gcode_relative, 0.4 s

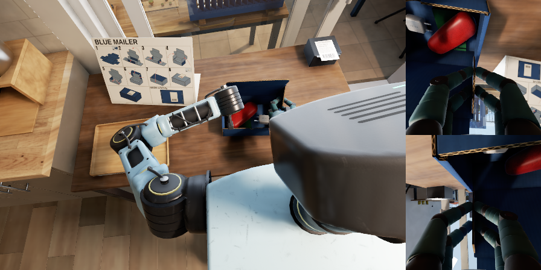R 457 -99 137, 91 -12 -40, 14 99 4, 0, tips 18 -7 131, 19 7 131, -19 8 131, -19 -6 131. L 460 107 172, 53 1 -85, -7 100 -4, 0, tips 18 8 131, 19 -6 130, -19 -7 131, -19 7 130. Base. Camera 29 130 859, 40 9 -91, -1 -99 -10

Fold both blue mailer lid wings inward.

T1 G91 G1 X-7.0 Y-5.8 Z-12.8 A-3.5 B-7.8 C6.0 S0.3
T2 G91 G1 X-12.3 Y5.1 Z-14.1 A3.4 B-8.1 C-6.1 S0.1
